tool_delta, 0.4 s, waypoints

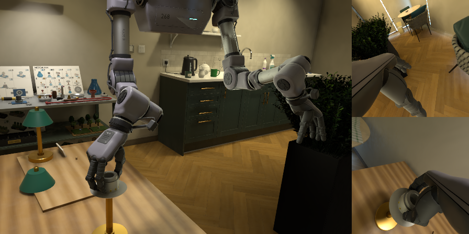R -153 364 626, 1 100 -1, -54 0 -84, 42, tips 10 17 124, 23 74 125, 5 74 124, -12 43 56, -28 40 51. L 463 286 842, 5 98 -19, -86 -5 -51, 96, tips 15 12 123, 26 -105 124, 5 -106 125, -16 -106 122, -40 -102 103. Base. Camera 1303, 1 27 96, 100 -5 0

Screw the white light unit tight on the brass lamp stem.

R497498511500499558485t512553476i498473491m500474490r500500500l500500500 L499500500500500500500 B500500500
